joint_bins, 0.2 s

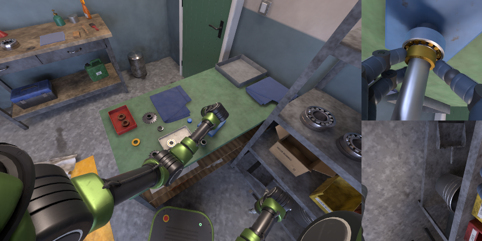R joints 41 -20 105 0 -100 0, 288 -399 722, 32 -27 -91, 68 -60 42, 126, tips 0 -75 146, 12 74 147, -12 74 147. L joints -33 33 65 -38 -79 -62, 691 -105 903, 45 -32 -83, 36 92 -16, 25, tips 0 21 145, 12 -25 147, -12 -17 145. Torso joints 646. Base. Camera 104 9 1642, 58 9 -81, 15 -99 0

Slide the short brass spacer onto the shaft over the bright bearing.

128 128 128 128 128 128 255 128 128 128 128 128 128 128 128 128 128 128 128 128 128 127 48 128 134 129 128 119 130 128 123 130 128 128 128 128
